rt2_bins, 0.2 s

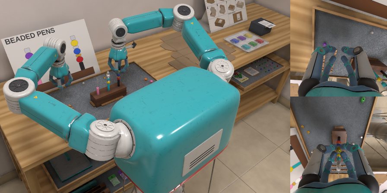R 461 -80 165, 1 -1 -100, -67 74 -1, 16, tips 0 -14 124, 15 0 124, 0 15 123, -15 0 123. L 563 160 128, 11 -6 -99, 81 -58 13, 24, tips 0 19 123, 19 0 123, 0 -19 123, -18 0 123. Base. Camera -418 564 930, 56 -52 -65, -65 -76 6

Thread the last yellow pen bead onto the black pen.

0 127 125 137 128 128 128 205 128 126 128 129 128 128 128 129 128 127 128 128 140 94 114 123 113 124 206 128 128 128 128 128 128 128 128 128 128 128 128 128 128 128
